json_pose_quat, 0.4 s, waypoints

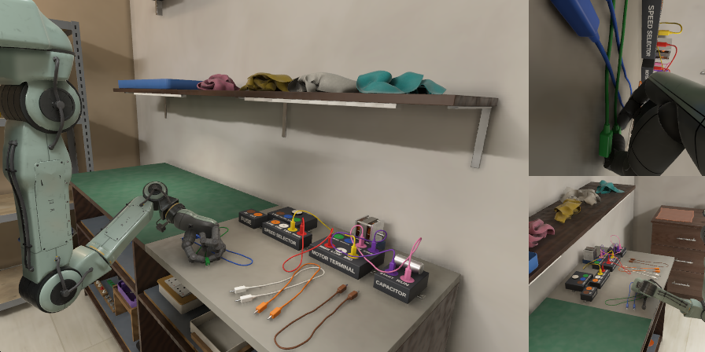R 406 -109 6, -27 -74 -61, 94 -34 0, 0, tips 22 42 128, 25 69 129, 8 52 79, -13 50 71. Base. Camera -25 -810 468, 65 72 -25, 75 -66 3
{"arm": {"position": [0.406, -0.109, 0.006], "rotation": [0.253, 0.735, 0.514, -0.363], "gripper": 0.000, "thumb": [0.022, 0.042, 0.128], "index": [0.025, 0.069, 0.129], "middle": [0.008, 0.052, 0.079], "ring": [-0.013, 0.050, 0.071]}, "base": [0.000, 0.000, 0.000]}

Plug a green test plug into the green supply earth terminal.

{"arm": {"position": [0.418, -0.109, 0.037], "rotation": [0.254, 0.772, 0.499, -0.300], "thumb": [0.023, 0.049, 0.125], "index": [0.026, 0.063, 0.126], "middle": [0.008, 0.054, 0.075], "ring": [-0.013, 0.051, 0.067]}}
